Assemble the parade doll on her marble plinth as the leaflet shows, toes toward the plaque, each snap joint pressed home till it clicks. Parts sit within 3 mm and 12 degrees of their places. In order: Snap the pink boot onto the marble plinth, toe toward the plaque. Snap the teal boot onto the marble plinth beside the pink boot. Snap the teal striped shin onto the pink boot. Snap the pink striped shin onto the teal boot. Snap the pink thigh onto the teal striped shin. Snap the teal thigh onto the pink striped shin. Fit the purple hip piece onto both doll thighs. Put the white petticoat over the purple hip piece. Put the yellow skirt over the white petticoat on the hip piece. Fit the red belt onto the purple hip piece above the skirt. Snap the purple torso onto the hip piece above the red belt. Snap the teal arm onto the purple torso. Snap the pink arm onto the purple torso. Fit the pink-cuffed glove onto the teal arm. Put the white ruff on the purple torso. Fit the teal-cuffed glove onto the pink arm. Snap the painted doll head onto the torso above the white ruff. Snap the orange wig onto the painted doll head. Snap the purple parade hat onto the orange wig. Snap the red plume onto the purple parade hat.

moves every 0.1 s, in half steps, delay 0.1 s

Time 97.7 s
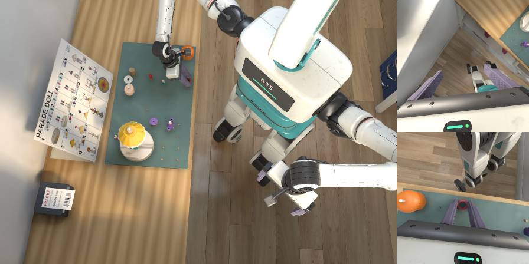C570 R498855438539592497494500400032e485745496 L565761294500600500432500573128e640694296

R500498500500500500490
R500488500
R497476497
R489464485500504500500
R481454471500508500500
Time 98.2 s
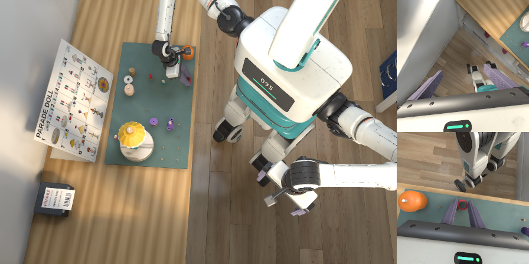C570 R497851438539592497494500400032e487744497 L565761294500600500432500573128e640694296

R465446448500512500500
R452442430501518499500
R443442419500524497500
R442440414499530499500
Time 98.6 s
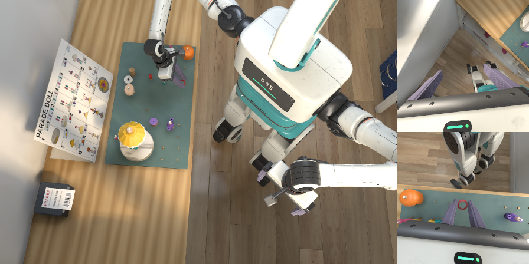C570 R488839425538592493482500402032e482746494 L565761294500600500432500573128e640694296

R442440412499536501500
R441440413499542501500
R441440413500546500500
R439440412500548500500
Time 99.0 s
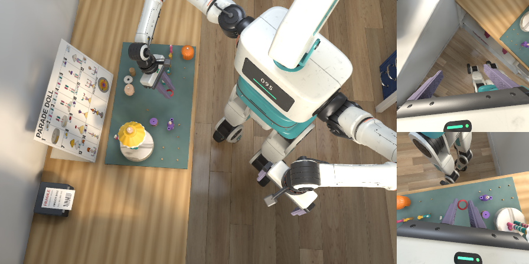C570 R475825405535592482454500411032e475749486 L565761294500600500432500573128e640694296

R438440413499548501500
R437442414499546501500e466496452
R438442413500542500500
R438440413500538500500
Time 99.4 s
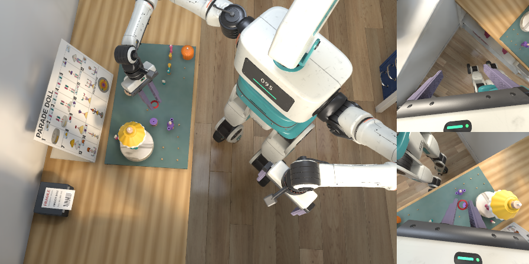C570 R462812386527592471426500433032e468749474 L565761294500600500432500573128e640694296

R438442416499532501500
R441446419499526501500
R449456427499518501500
R458472441499512501500e482486443
